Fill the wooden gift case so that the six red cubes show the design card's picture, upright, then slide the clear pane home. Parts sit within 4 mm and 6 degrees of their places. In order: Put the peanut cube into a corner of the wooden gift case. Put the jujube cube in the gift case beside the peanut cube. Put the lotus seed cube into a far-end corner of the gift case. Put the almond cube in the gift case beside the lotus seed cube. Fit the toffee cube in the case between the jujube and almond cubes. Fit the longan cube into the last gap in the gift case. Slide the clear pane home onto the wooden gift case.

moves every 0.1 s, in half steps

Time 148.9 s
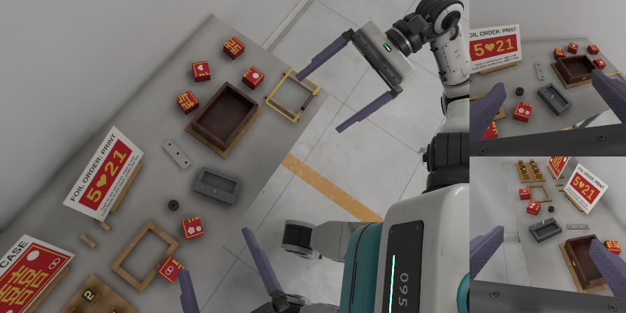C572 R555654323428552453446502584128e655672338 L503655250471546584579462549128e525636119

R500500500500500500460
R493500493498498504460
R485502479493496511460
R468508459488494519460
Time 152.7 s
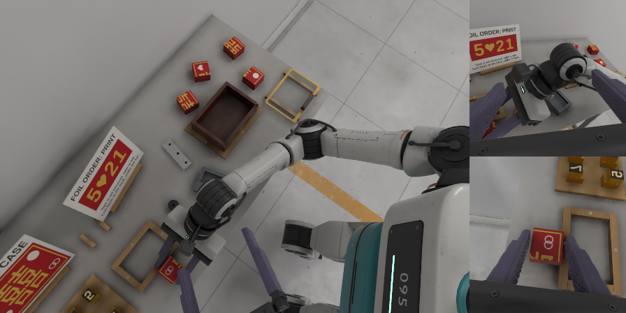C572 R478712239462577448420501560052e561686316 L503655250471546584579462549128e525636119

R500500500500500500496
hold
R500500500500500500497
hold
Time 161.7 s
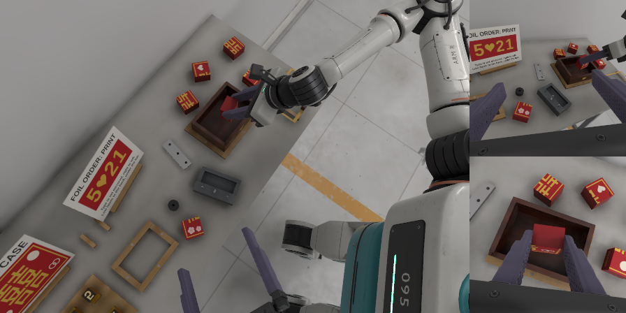C572 R513697341453585522544501590045e607627366 L503654250471546584579462549128e526636119

R520470483476544461500
R527480479469550458500
R530486477463552459500
R534494475458552462500
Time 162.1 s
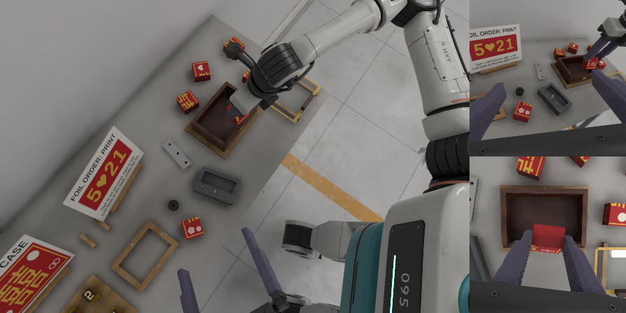C572 R519691337487598512573501568045e594621364 L503655250471546584579462549128e525636119

R537500472457552468500
R539508471454552472500
R539512471450550477500
R540520473449550482500
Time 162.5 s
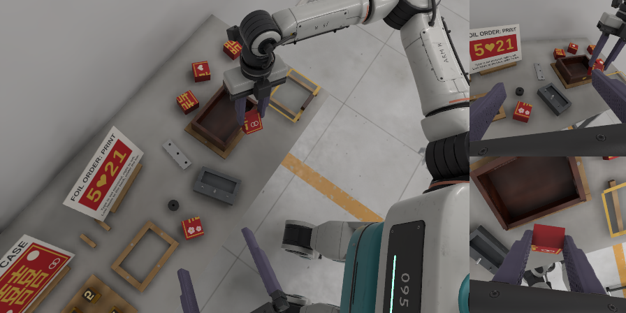C572 R527692331507597478594501535045e594623364 L503655250471546584579462549128e526636119

R538526474448552488500
R538532474446552493500
R536536475445552499500
R535542476447548502500
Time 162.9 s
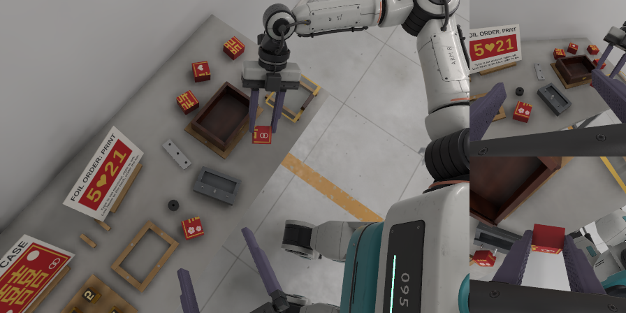C572 R535699325496580440600501495045e611631366 L503655250471546584579462549128e526636119

R530546479451544504500
R521544485462538507500
R512542493475526506500
R507536496486514504500
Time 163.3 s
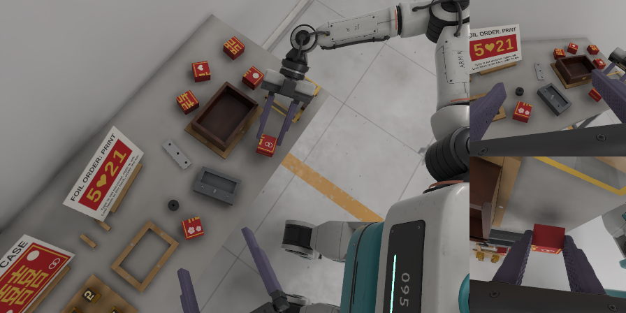C572 R540709322474559424595500468045e623634365 L503655250471546584579462549128e526636119

R503528498
R502518499
R500510500
hold
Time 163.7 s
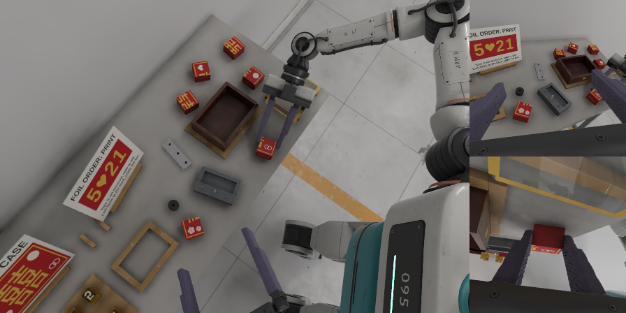C572 R540713322472557423594500465045e622634365 L503655250471546584579462549128e526636119

R499502498
hold
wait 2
R500500500500500500517
hold
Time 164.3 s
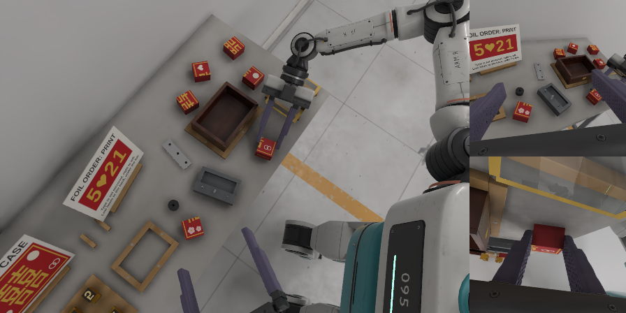C572 R540714322472557423594500465045e621634366 L503655250471546584579462549128e526636119

hold
hold
hold
hold
R502494503
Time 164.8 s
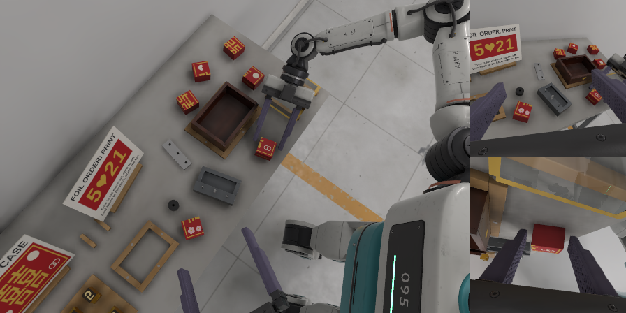C572 R540713322472557423594500465062e621634366 L503655250471546584579462549128e526636119

R504484507
R505472511
R505460516
R506460517
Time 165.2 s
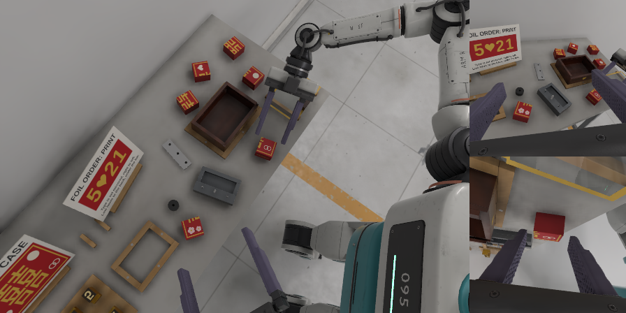C572 R541707325472557423594500465062e625634365 L503655250471546584579462549128e526636119

R507468515
R502478508
hold
hold
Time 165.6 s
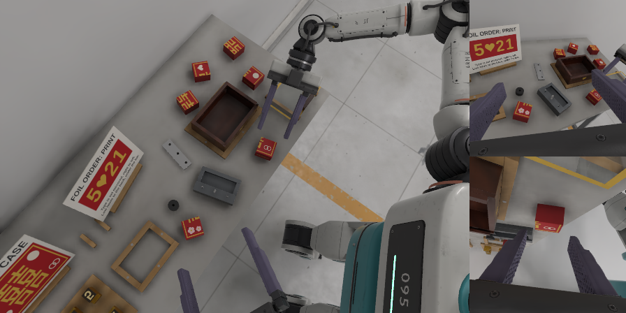C572 R542703326472557423594500465062e627633364 L503655250471546584579462549128e526636119

hold
R499496498508500498500
R500490496519498493500
R498484492535498488500
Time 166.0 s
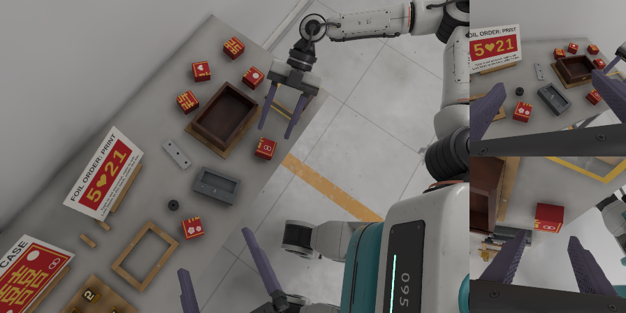C572 R542702326474563427594500466062e628633364 L503655250471546584579462549128e526636119

R495482489548498482500
R493488485560498479500
R492496484566498478500
R492506484568498477500e407488513 Le498500501
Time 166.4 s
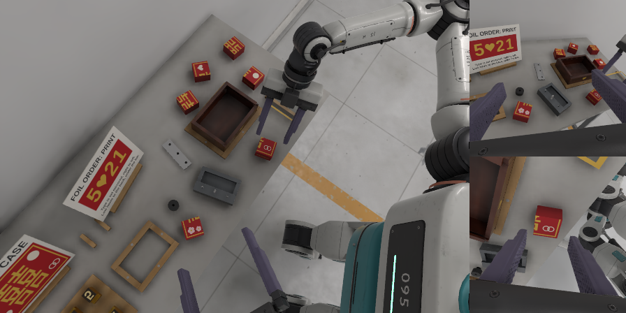C572 R540700322489593465595500468062e623632365 L503655250471547584579462549128e525636119

R492516486566500478500e378478505
R491524489563500480500
R494528490555500483500
R496524490539500488500
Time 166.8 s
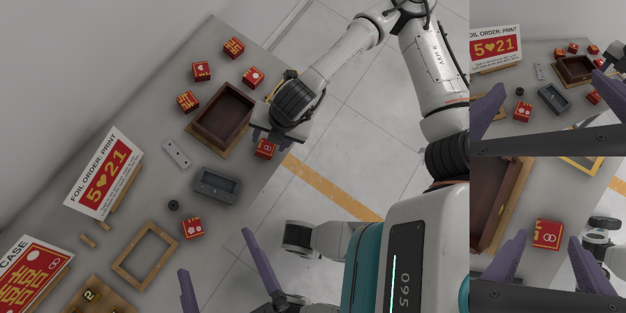C572 R539705319503600508595500469062e595628365 L503655250471547584579462549128e525636119

R499518494525500491500
R501510497514500496500
hold
hold
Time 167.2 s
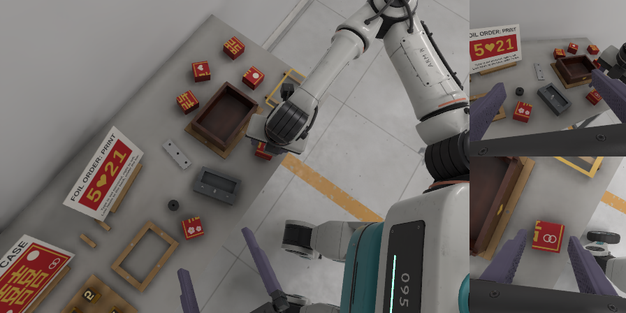C572 R539706318505598518595500469062e584627362 L503655250471546584579462549128e525636119

hold
R501506502497500499490
R501514502
R502524503500504500500
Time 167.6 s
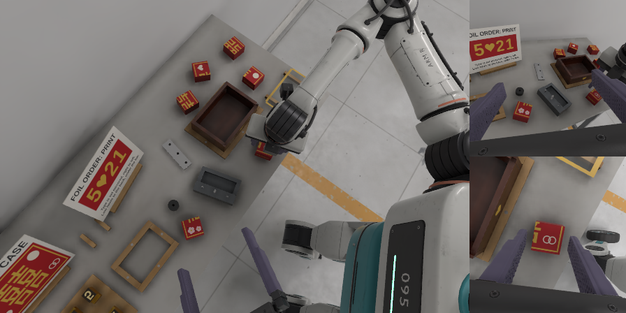C572 R539708319506598516595500469054e585628362 L503655250471546584579462549128e526636119

R501528502500506500500
R501524502
R501516502
R501508502
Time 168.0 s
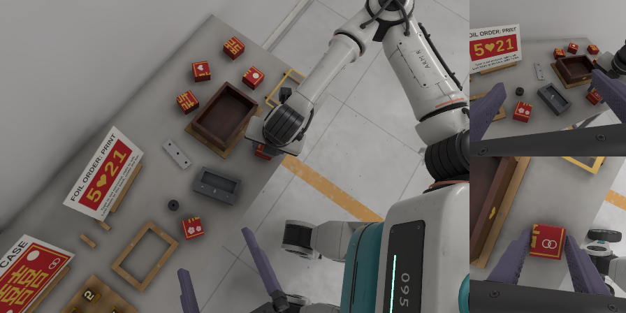C572 R539713319506598516594500467052e585630362 L503655250471546584579462549128e526636119

R500504500500502500500
hold
hold
R500498500500500500497
R500498500500500500496
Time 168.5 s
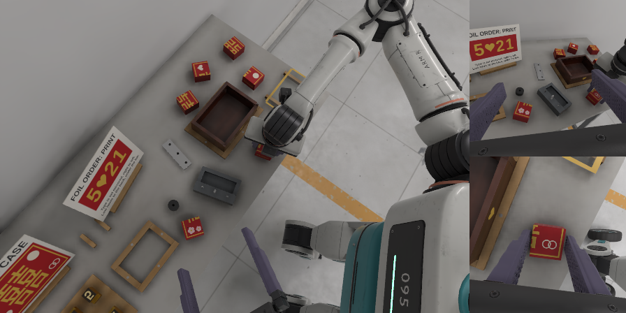C572 R539713319506598516594500466052e585630362 L503655250471546584579462549128e526636119

hold
hold
R500500500500500500497
hold
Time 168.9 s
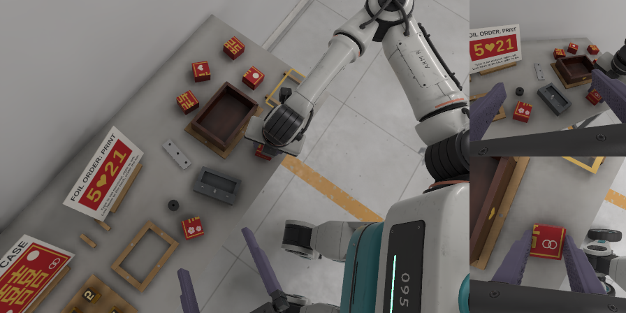C572 R539713319506598516594500466046e585630362 L503655250471546584579462549128e526636119

R500500500500500500497
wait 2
R500490500
R501476502498498501500
R498458504498492501500
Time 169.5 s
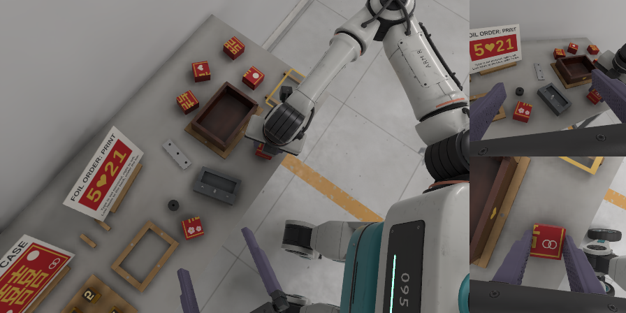C572 R539711319506599516594500466045e586629362 L503655250471546584579462549128e526636119

R494444509500484500500
R484438517502468499500
R476440526502452499500e517476504
R466452537499440498500e522480505
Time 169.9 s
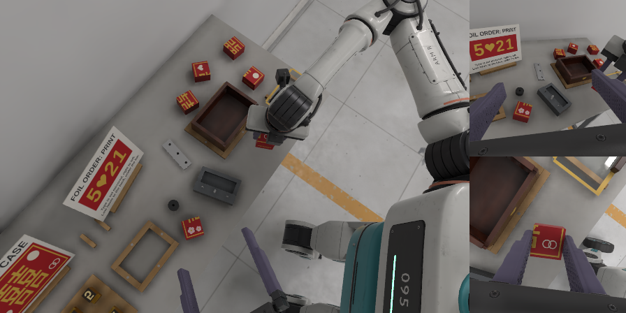C572 R536698323502599517599500489045e589625363 L503655250471546584579462549128e526636119

R460464546499432498500e521488504
R456478551502428499500
R456490551501428502500
R457504548500428500500
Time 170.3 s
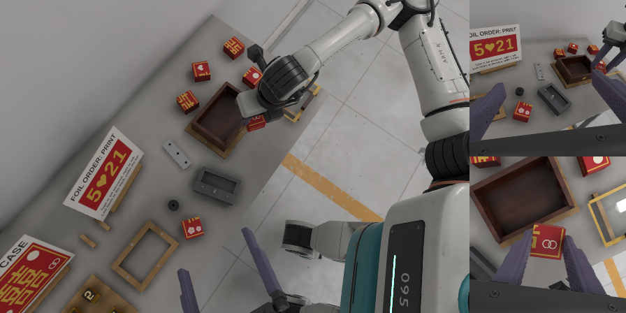C572 R527693333494599515592499540045e594624364 L503655250471546584579462549128e526636119

R459516544500430500500
R466524537501438502500
R476526526501450502500
R486520516501468502500
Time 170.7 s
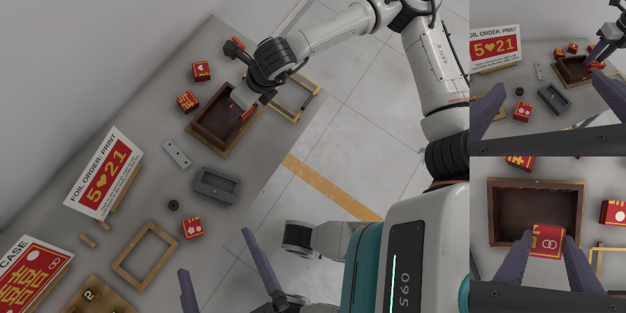C572 R520697341488599511565500576045e596626365 L503655250471546584579462549128e526636119

R493512507501484502500
R498506504500494500500
R500502500500498500500
hold
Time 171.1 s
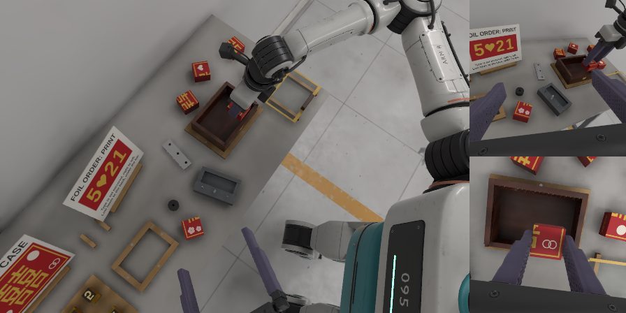C572 R519699342487599510559500581045e597627365 L503655250471546584579462549128e526636119

hold
R498502504
R497506507500502500500
R499512506
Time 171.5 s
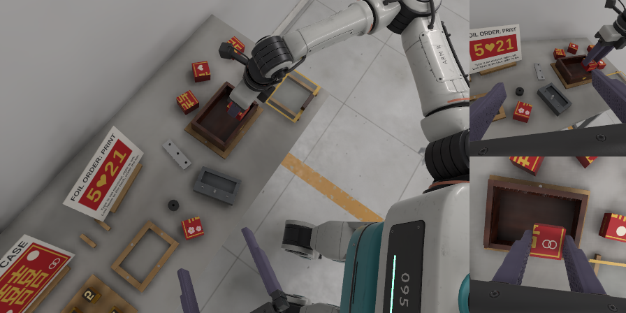C572 R519700343487599510559500581045e597627365 L503655250471546584579462549128e525636119

R500518500
R502522499
R502522499
R502524499
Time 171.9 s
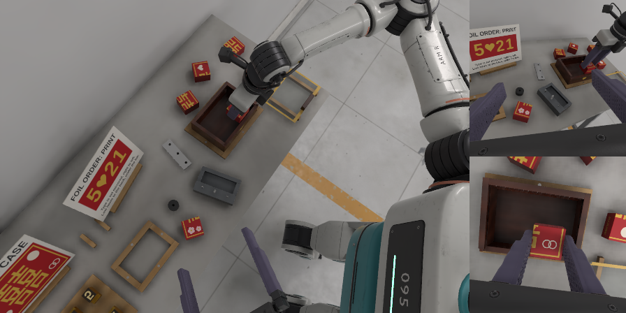C572 R519704343487599510559500581045e596628365 L503655250471546584579462549128e525636119

R503526498
R502526496e500500500
R501524497
R502518499
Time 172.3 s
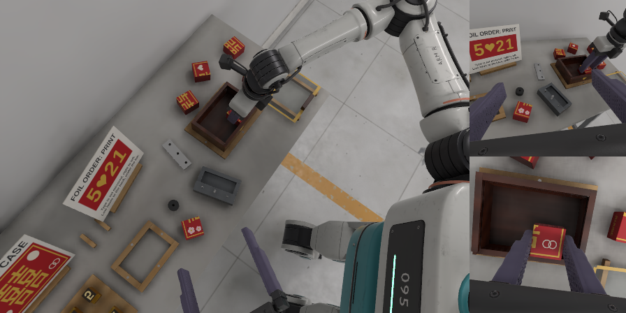C572 R519709343487599510559500581045e596629365 L503655250471546584579462549128e525636119

R501512502
hold
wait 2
R500500500500500500517
hold
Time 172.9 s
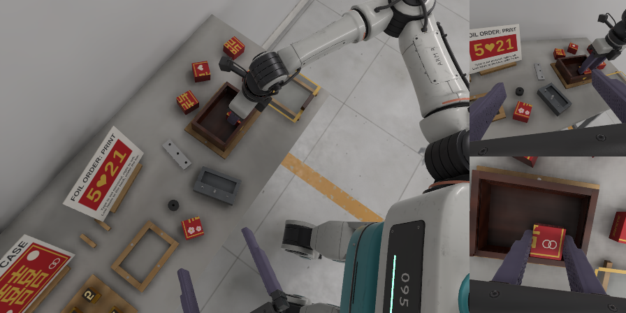C572 R519711343487599510559500580045e596630365 L503655250471546584579462549128e525636119

hold
hold
hold
hold
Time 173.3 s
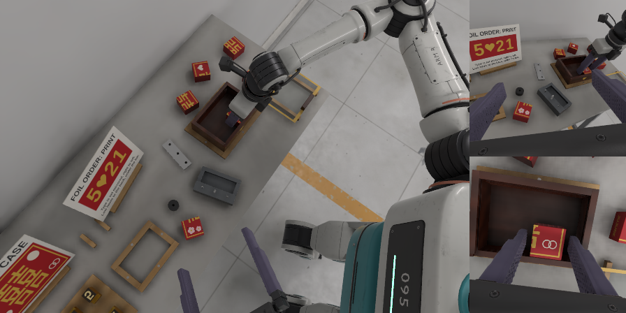C572 R519711343487599510559500580062e596630365 L503655250471546584579462549128e525636119

R500498500506500494500
R501492497518504487500
R501486497528506480500
R500480500535508476500
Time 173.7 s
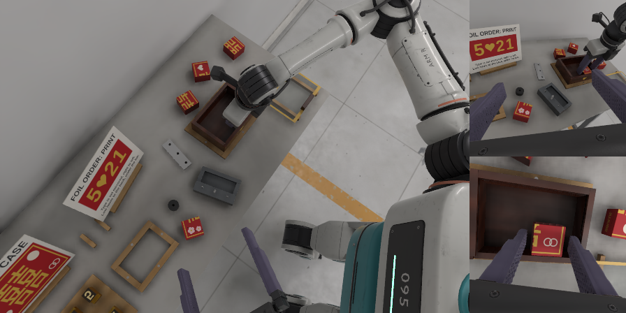C572 R519709342498597525561482577062e587628363 L503655250471547584579462549128e525636119

R503482505530506479500
R510490513516504488500
R518496522
R519500526502500499500
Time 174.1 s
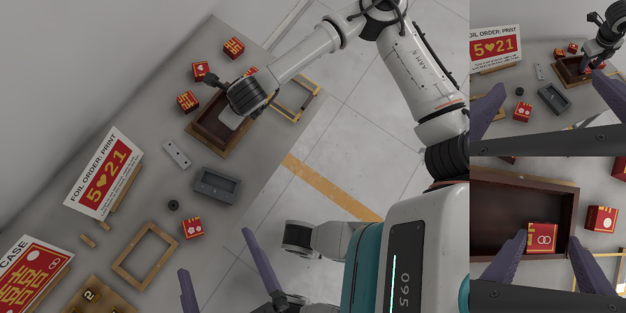C572 R522707346506593535561469573062e579627360 L503655250471546584579462549128e525636119

R515500521
R510500513
R505500509
hold
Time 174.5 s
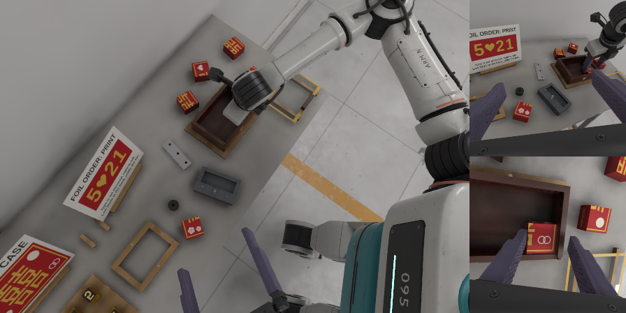C572 R524707348506593535560468573062e583627361 L503655250471546584579462549128e526636119

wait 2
R499500498
hold
R498492497
R499482498500504500500
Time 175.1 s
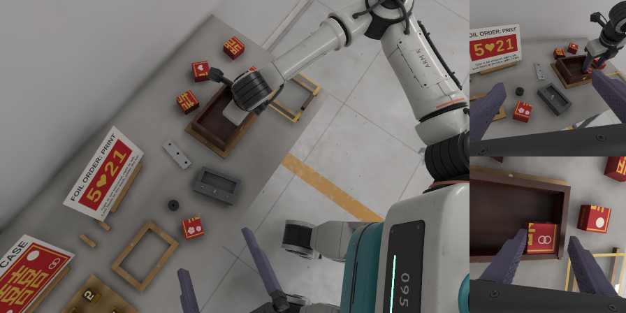C572 R524707348506593535560468573062e582627361 L503655250471546584579462549128e526636119

R499470503500516504500e506482501
R503464512502528511500
R507462524505546516500
R510468531507560519500
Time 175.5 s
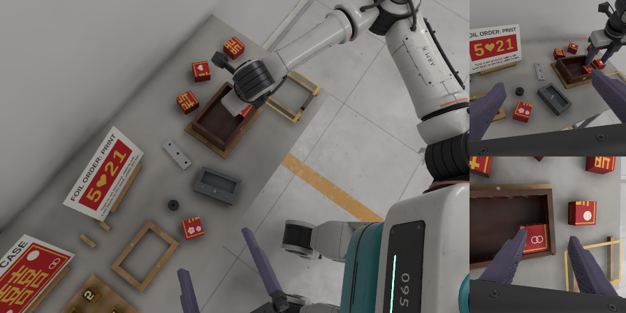C572 R524700350507593535573471562062e585624362 L503655250471546584579462549128e526636119

R512478539511568521500
R514488545514572522500
R515498547517574520500
R514506550519574516500
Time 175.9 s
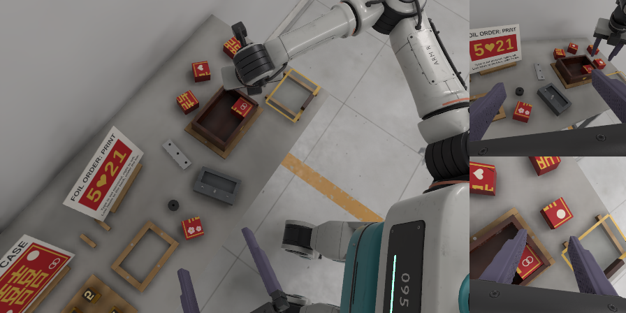C572 R527696359511592539597482515062e587625362 L503655250471546584579462549128e526636119

R513516548522572512500e480506494
R514524545525570510500e470506490
R511530538524566509500e464510487
R510534531522560505500
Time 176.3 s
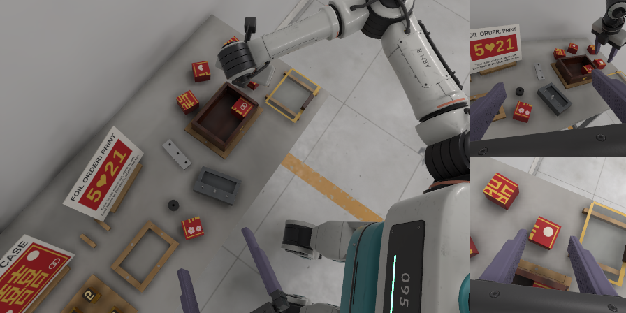C572 R530700369526586544591493460062e581627361 L503655250471546584579462549128e526636119

R506526522515544502500
R505518511510528501500
R503510505506514501500
hold
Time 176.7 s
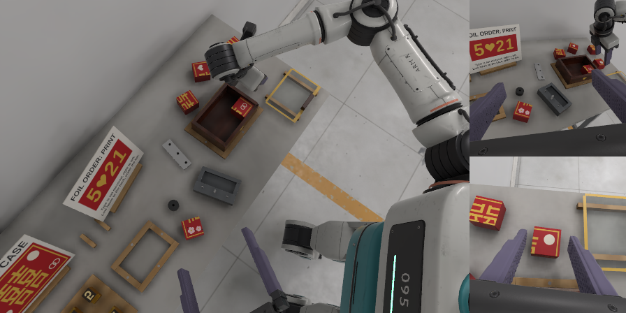C572 R531705373538582543575500434062e576629358 L503655250471547584579462549128e526636119

hold
hold
R501504502500498500490
R502512503
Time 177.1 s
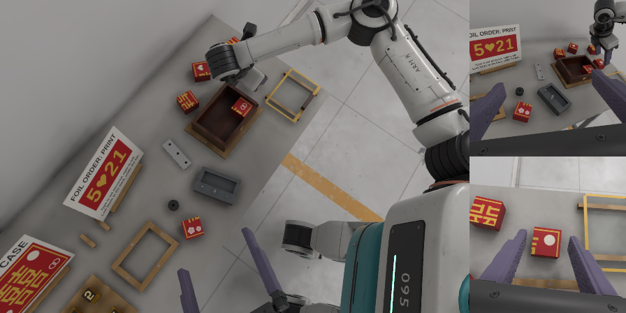C572 R531706373538582544576500435062e576629358 L503655250471546584579462549128e526636119

R503522505500498500500
R505528509500498500500
R505524509500498500500
R503516505500498500500
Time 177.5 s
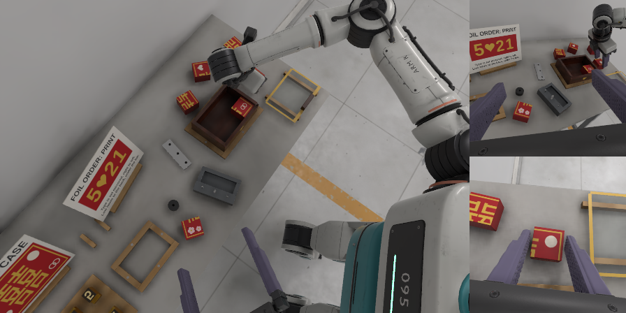C572 R532711375537582544576500436052e577631359 L503655250471546584579462549128e526636119

R501508502
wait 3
R500500500500500500497
hold
R500500500500500500496
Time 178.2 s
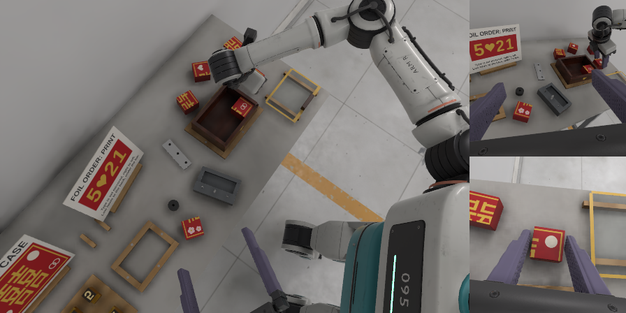C572 R532712375537582544577500436050e577632359 L503655250471546584579462549128e526636119

hold
R500500500500500500497
hold
R500500500500500500497
hold
R500494500
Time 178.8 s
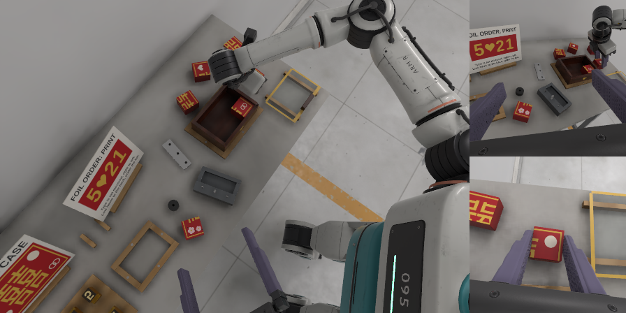C572 R532712375537582544577500436045e577632359 L503655250471546584579462549128e526636119

R500482500
R499466498500494500500
R497450495500488500500
R491440489500474500500
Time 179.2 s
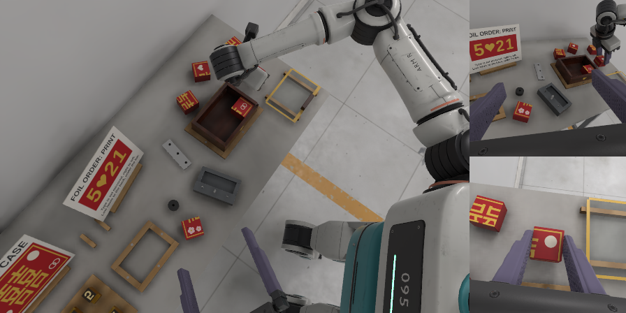C572 R532705374535582546580500439045e579629360 L503655250471546584579462549128e526636119

R484440482500458500500
R476448473499442498500
R469458465499432498500e526478508
R465468458500428500500e525480506
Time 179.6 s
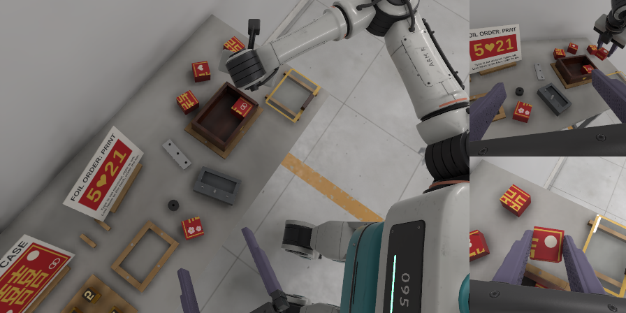C572 R527694369514582555597500476045e585624362 L503655250471546584579462549128e526636119

R463478455500426500500
R461488451500426500500
R461498451500426500500
R463506452500426500500
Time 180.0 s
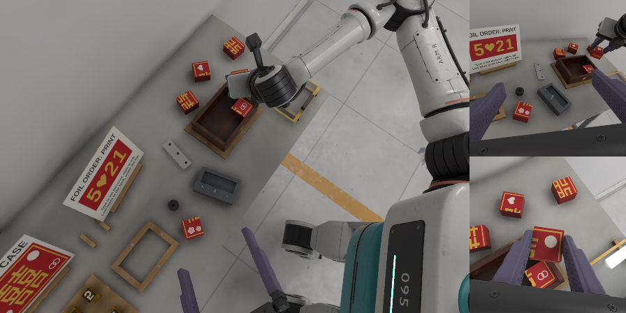C572 R519691358482582555595500532045e592624364 L503655250471546584579462549128e526636119

R465516455499426498500
R471522461499432498500
R478526469500444500500
R485522479500458500500
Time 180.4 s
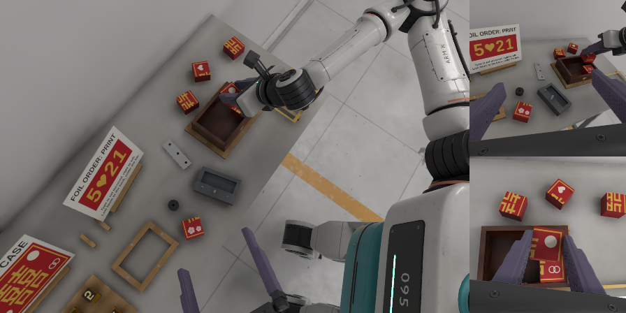C572 R512695350458582539568499573045e601627366 L503655250471546584579462549128e526636119

R491516489500476500500e521502504
R497510495500488500500e510496501
hold
hold
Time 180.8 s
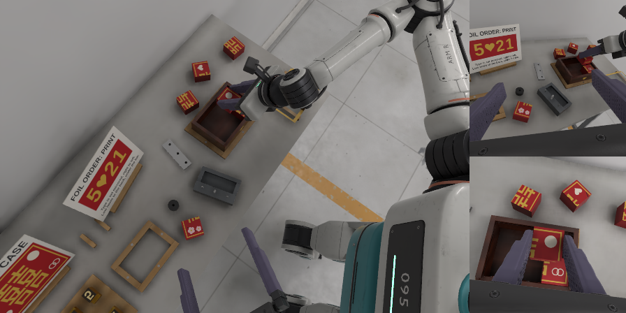C572 R511697348454582534558499581045e604627366 L503655250471547584579462549128e526636119

hold
R493506507498502501500
R487512513
R490514511500502500500
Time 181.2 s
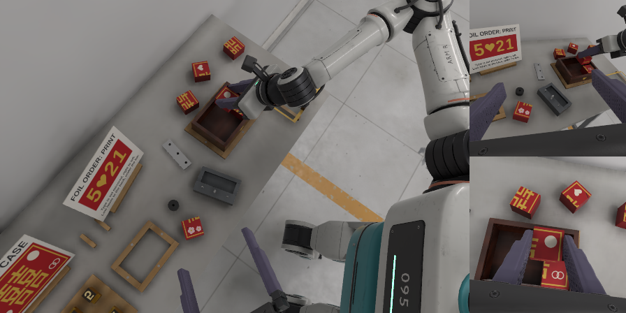C572 R510698350454582534559500581045e603627366 L503655250471546584579462549128e526636119

R496512505
R498514501
R498516501
R498514501
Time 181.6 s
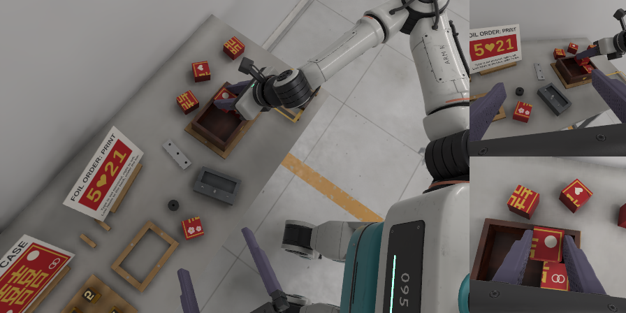C572 R509702350454582534560500580045e602628366 L503655250471546584579462549128e525636119

R498512501
R500516500
R500520500
R500526500
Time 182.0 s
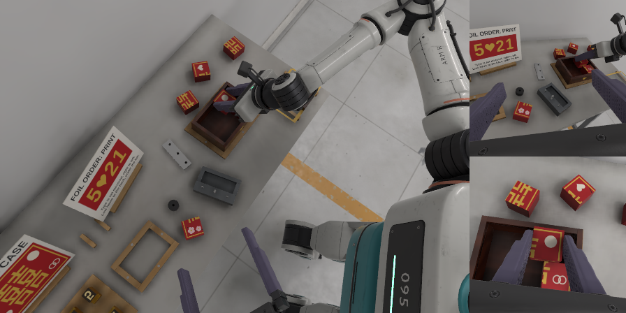C572 R509705350454582534560500580045e601629366 L503655250471546584579462549128e525636119

R499530498
R500524500
R500512500
R502504499
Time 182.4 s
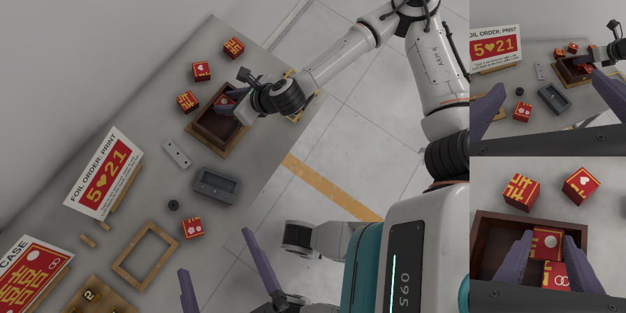C572 R509710350454582534560500580045e600630366 L503655250471546584579462549128e525636119

hold
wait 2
R500502500500500500517
hold
hold
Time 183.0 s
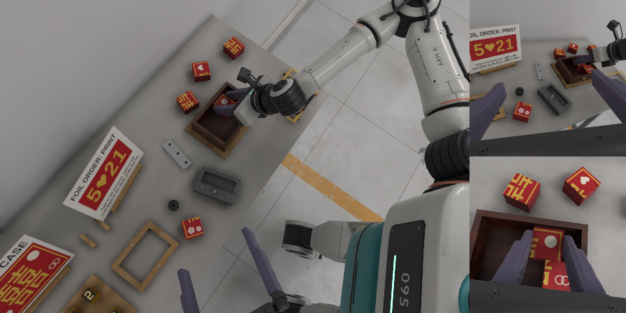C572 R509710350454582534560500580045e600630366 L503655250471546584579462549128e525636119

hold
hold
hold
R500496500506500494500
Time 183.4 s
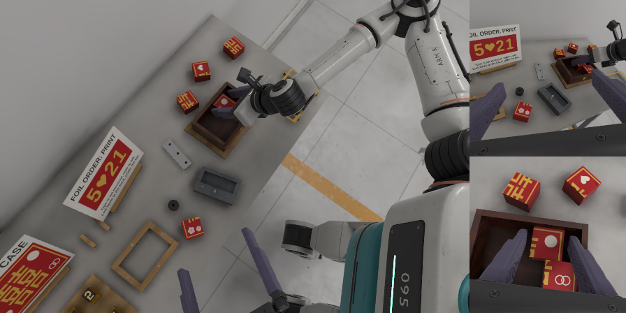C572 R509710350454582535560499580062e600630366 L503655250471546584579462549128e525636119

R497490499518500487500
R494484499528500480500
R494482499533500477500e410480473
R500484504530502479500
